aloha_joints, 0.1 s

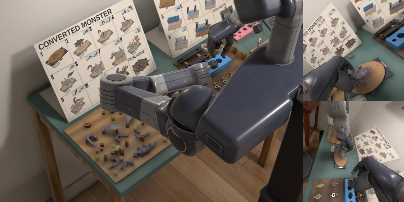R joints 75 44 -62 104 75 -95 -47, 414 -275 175, 1 0 -100, 50 87 0, 8, tips 15 30 125, 15 62 125, 6 44 75, -10 40 66, -22 39 60. L joints -2 70 -107 88 31 -80 105, 436 -86 67, 2 -1 -100, -100 0 -2, 14, tips 16 -28 124, 15 -68 125, 6 -45 63, -10 -43 56, -22 -42 51. Torso joints 647. Base. Camera -402 787 1345, 50 -46 -73, -66 -75 1
[-0.043, 1.226, -1.863, 1.528, 0.548, -1.402, 1.841, 0.15, 0.016, -0.028, 0.124, 0.015, -0.068, 0.125, 0.006, -0.045, 0.063, -0.010, -0.043, 0.056, -0.022, -0.042, 0.051, 1.317, 0.762, -1.077, 1.807, 1.300, -1.665, -0.827, 0.08, 0.015, 0.030, 0.125, 0.015, 0.062, 0.125, 0.006, 0.044, 0.075, -0.010, 0.040, 0.066, -0.022, 0.039, 0.060, 0.647, 0.000, 0.000, 0.000]

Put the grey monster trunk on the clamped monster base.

[-0.047, 1.215, -1.869, 1.511, 0.541, -1.391, 1.842, 0.00, 0.021, -0.068, 0.104, 0.024, -0.026, 0.103, 0.006, -0.045, 0.063, -0.010, -0.043, 0.057, -0.021, -0.041, 0.052, 1.314, 0.764, -1.076, 1.802, 1.301, -1.664, -0.828, 0.08, 0.015, 0.030, 0.124, 0.015, 0.063, 0.125, 0.006, 0.043, 0.074, -0.010, 0.040, 0.066, -0.021, 0.039, 0.060, 0.646, 0.000, 0.000, 0.000]
